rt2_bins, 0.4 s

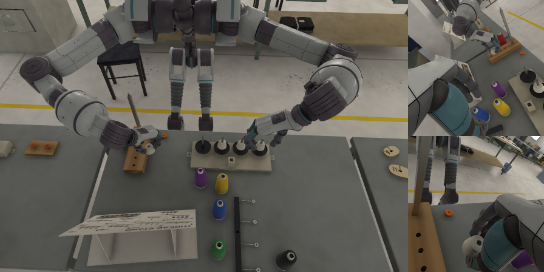R 578 -129 904, -1 -2 -100, -71 71 -1, 30, tips 22 31 153, 33 82 154, 8 82 154. L 685 315 1126, 1 0 -100, -8 100 0, 46, tips 21 -25 153, 34 -91 155, 9 -92 154. Base. Camera 1183 134 1850, -58 -2 -81, -5 100 0

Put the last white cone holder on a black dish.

0 106 197 143 129 128 109 222 128 128 128 128 128 128 128 128 128 128 128 128 128 128 128 156 128 128 128 128 128 128 128 128 128 128 128 128
